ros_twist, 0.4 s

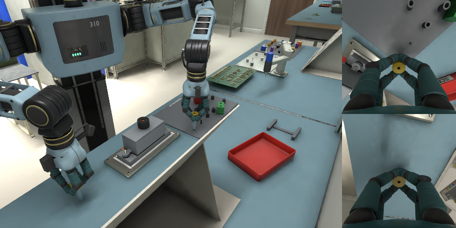R 533 -227 59, 0 0 -100, 90 43 0, 0, tips 19 -3 130, 19 4 130, -19 7 130, -19 -5 131. L 493 196 72, 0 -1 -100, 55 84 -1, 0, tips 19 5 131, 19 -7 132, -19 -6 130, -19 6 131. Base. Camera 997 -270 508, -68 50 -53, 60 80 -2

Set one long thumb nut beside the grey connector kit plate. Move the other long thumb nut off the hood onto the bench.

right_twist: {linear: {x: 0.000, y: 0.000, z: 0.000}, angular: {x: 0.00, y: 0.00, z: 0.00}}
right_gripper: {position: 0.000}
right_thumb: {thumb_x: 0.000, thumb_y: 0.000, thumb_z: 0.000}
right_index: {index_x: 0.000, index_y: 0.000, index_z: 0.000}
right_middle: {middle_x: 0.000, middle_y: 0.000, middle_z: 0.000}
right_ring: {ring_x: 0.000, ring_y: 0.000, ring_z: 0.000}
left_twist: {linear: {x: 0.001, y: 0.000, z: -0.013}, angular: {x: 0.00, y: 0.00, z: 0.00}}
left_gripper: {position: 0.004}
left_thumb: {thumb_x: -0.002, thumb_y: 0.033, thumb_z: 0.005}
left_index: {index_x: 0.000, index_y: -0.033, index_z: 0.006}
left_middle: {middle_x: 0.000, middle_y: -0.030, middle_z: 0.007}
left_ring: {ring_x: 0.000, ring_y: 0.033, ring_z: 0.007}
cmd_vel: {linear: {x: 0.000, y: 0.000}, angular: {z: 0.000}}
